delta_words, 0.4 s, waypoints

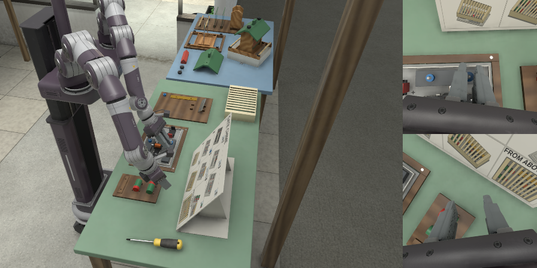R -101 959 804, 35 91 24, 57 0 -82, 44. L -107 987 1040, 53 83 -20, -36 0 -93, 14. Base. Camera 1074, 3 66 75, 100 -5 0

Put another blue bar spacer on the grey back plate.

R right 0 open 1 L left 2 down 20 near 7 cw 1 close 4 B500500500
